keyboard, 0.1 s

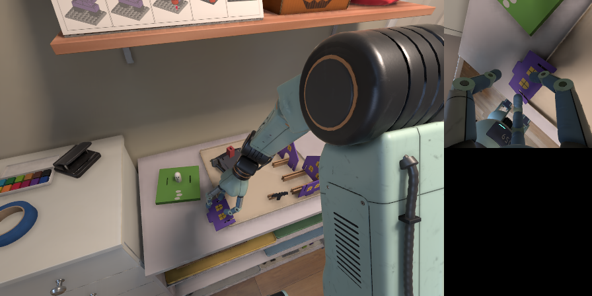R -7 600 341, -41 90 -16, 84 44 31, 52, tips 0 -40 147, 26 15 147, -27 15 147. Base. Camera 676, 0 70 71, 100 0 0

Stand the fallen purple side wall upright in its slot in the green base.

> d2 r1 w2 j1 x22 thumb 0 5 0 index -3 -2 0 middle 4 -2 0
